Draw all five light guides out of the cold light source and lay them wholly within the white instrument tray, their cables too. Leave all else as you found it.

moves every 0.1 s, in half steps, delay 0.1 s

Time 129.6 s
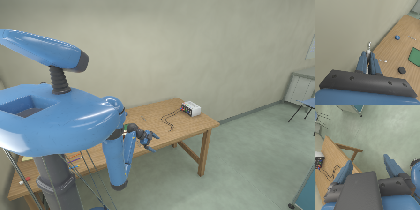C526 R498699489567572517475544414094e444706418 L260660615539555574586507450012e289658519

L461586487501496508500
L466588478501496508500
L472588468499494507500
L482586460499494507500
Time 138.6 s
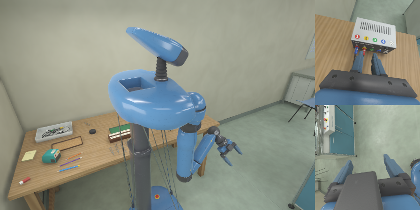C526 R627699454563572472427544449094e539706432 L566705679562571533547500412026e507683585

hold
hold
hold
hold
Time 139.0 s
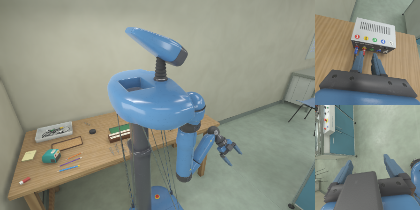C526 R626698454563572472427545449094e540706432 L565704679562571533547500412026e507683585

L506518505
L512536511
L517552515
L520560517
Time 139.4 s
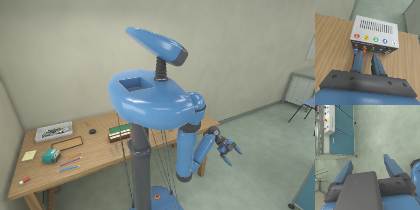C526 R626699454563572472427544449094e540706432 L568712681562571533547500412026e508682586

L521566518
L521564521
L518554519
L515544513
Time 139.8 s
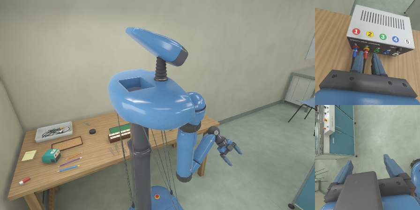C526 R626699454563572472427544449094e540706432 L572724685562571533547499412026e510679589

L511532509
L508520507
L503510503
L500502500500498500500
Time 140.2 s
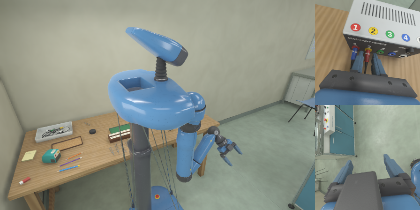C526 R626699454563572472427544449094e540706432 L575730687562571533547500412026e512674593

hold
L500500500500500500474
hold
hold
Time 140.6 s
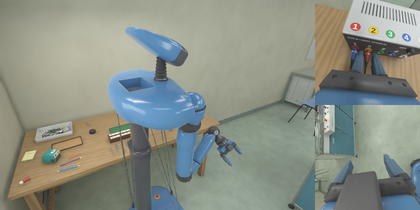C526 R626699454563572472427544449094e540706432 L575731687562571533548500412026e512675593

hold
hold
hold
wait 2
L485498492
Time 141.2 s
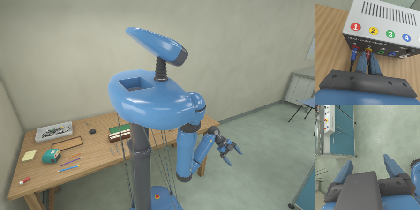C526 R626699454563572472427544449094e540706432 L575731687562571533548500412012e512675593

L471498485
L460498478500500500500
L456498475
L457494476
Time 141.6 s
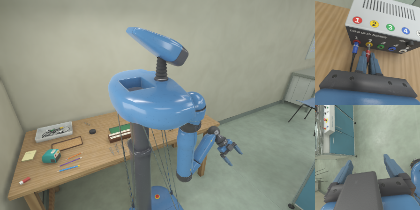C526 R626699454563572472427544449094e540706432 L568731683562571534548500412012e508682587

L468488482
L482474487
L492456491
L495432490
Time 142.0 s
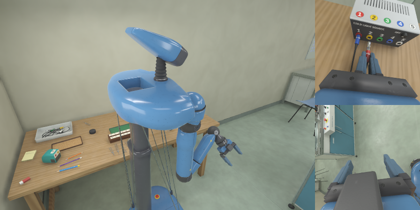C526 R626699454563572471427544449094e539706432 L563725680562571534548500412012e505686583

L494416489501500498500
L486406488503500497500
L477404487501500496500
L468404488502500494500
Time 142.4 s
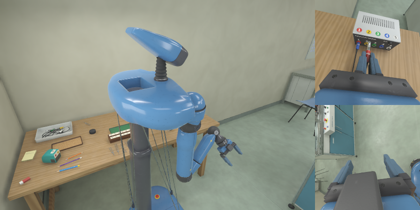C526 R626699454563572472427544449094e540706432 L559705677563569535548500412012e504687582

L464406487504502493500
L460408488504502493500
L458408490502500491500
L457406491502500491500
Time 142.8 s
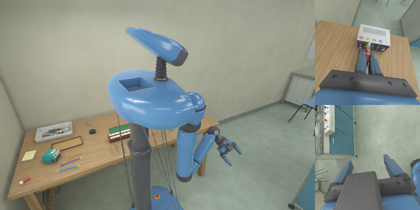C526 R626699454563572471427544449094e540706432 L552687674566565537548501412012e501686583

L458406493504500493500
L459404496504500493500
L460404497504502493500
L463404500504502493500
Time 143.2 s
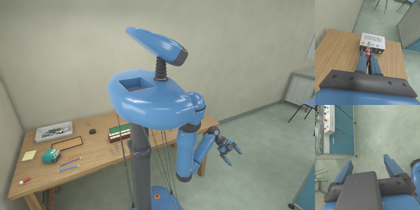C526 R626699454563572472427544449094e540706432 L542664673570560539548500412012e495681590

L466404499504500493500
L467402498504500493500
L467402501504500493500
L469402502504500493500
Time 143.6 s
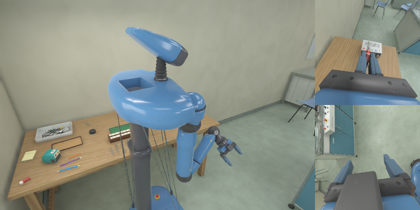C526 R626699454563572472427544449094e540706432 L535645672573555540548500412012e492675596

L470402503505500491500
L469402508505500491500
L468404515504500493500
L466408529504500493500
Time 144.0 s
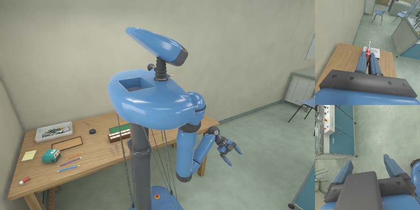C526 R626699454563572472427544449094e540706432 L527621674576549542548500412012e485660607

L465416543505500491500
L461428556504498493500
L460440564504498495500
L463454563504500495500
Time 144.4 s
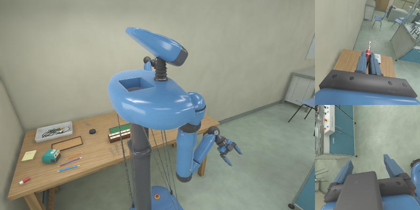C526 R626699454563572472427544449094e539706432 L519605686579544543548500412012e479643614

L470468556
L478478547501498498500
L484484536
L491492519
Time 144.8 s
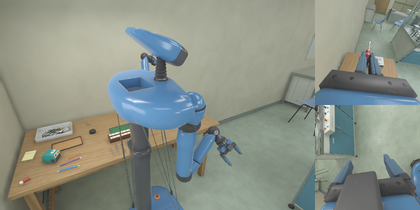C526 R626699454563572472427544449094e539706432 L514600696579542543548500412012e476634616

hold
hold
hold
hold
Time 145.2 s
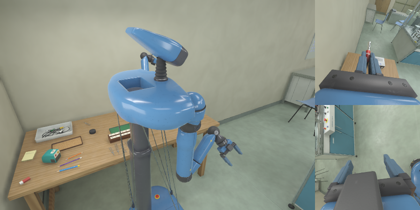C526 R626699454563572472427544449094e540706432 L513599697579542544548500413012e475631616

hold
hold
hold
hold
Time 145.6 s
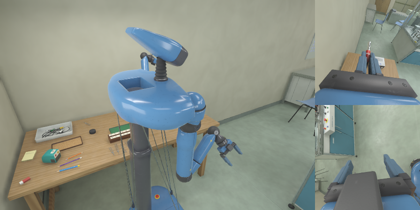C526 R626699454563572472427544449094e540706432 L513599697579542544548500412012e476631616

hold
hold
hold
hold
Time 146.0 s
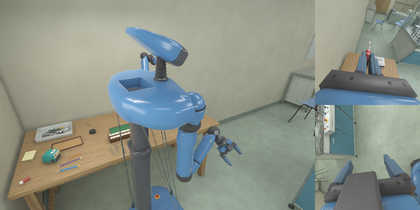C526 R626699454563572472427544449094e540706432 L513599697579542544548500412012e476631616

hold
hold
hold
hold
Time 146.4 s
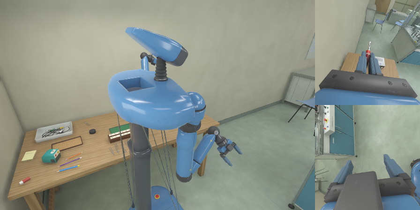C526 R626699454563572472427544449094e540706432 L513599697579542544548500412012e476631616

hold
hold
hold
hold
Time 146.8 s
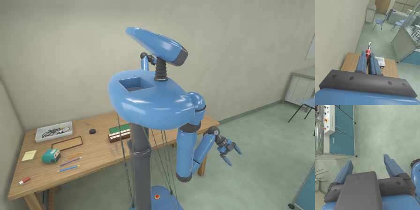C526 R626699454563572472427544449094e540706432 L513599697579542544548500412012e476631616

hold
hold
hold
hold
hold
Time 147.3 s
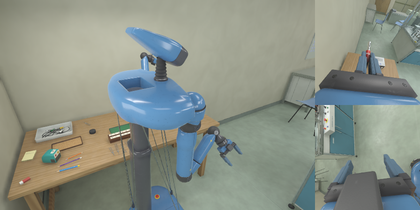C526 R626699454563572472427544449094e540706432 L513599697579542544548500412012e476631616

B499500501
B496502503
B490504507
B484506511
B478508516
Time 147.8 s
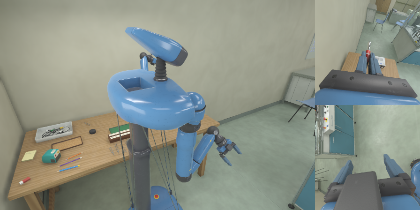C526 R624699456564572472427544448094e536706432 L508599697578543545550500413012e468631615

B473510519
L493498499501500498500 B467511523
B463513526
B459515530
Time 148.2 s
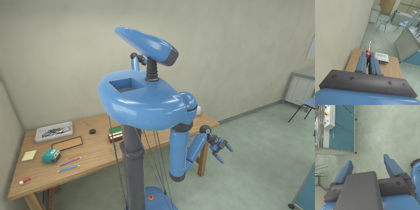C526 R611699461565572477431544443094e524706433 L479599695575542550555500417012e444632610

B456516532
B452516535
B449517536
B446518538
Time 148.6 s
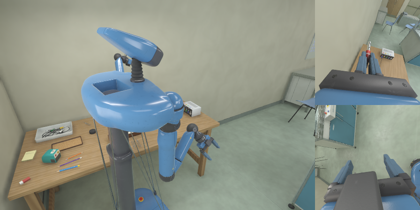C526 R593699469567572482436544437094e511706432 L441599690571542557562500422012e417632603

B446519539
B445519540
B445519540
B445518539
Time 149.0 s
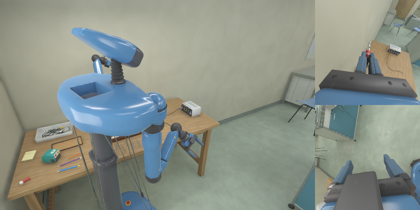C526 R567699475569572491444544430094e491706429 L390599677564542565571500430012e377632588

B446518538
B448518537
B450517536
B453516534
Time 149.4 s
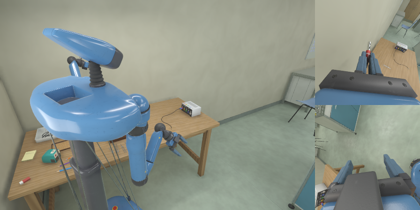C526 R539698479570572500454545423094e466706423 L336599655555542573580500440012e331632563

B457515531
B462514528
B466512525
B470511521
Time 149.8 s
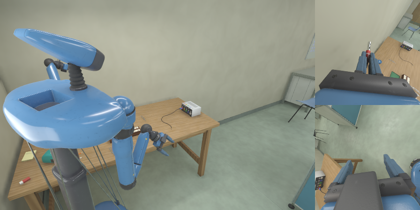C526 R520698479569572506460545420094e455706418 L304599638548542577585500447012e310632549

B476509517
B482507514
B487504510
B493503505
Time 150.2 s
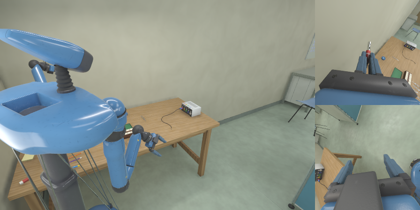C526 R507698479569572510465545417094e446706414 L282599624544542580588500452012e293632535

hold
hold
hold
hold
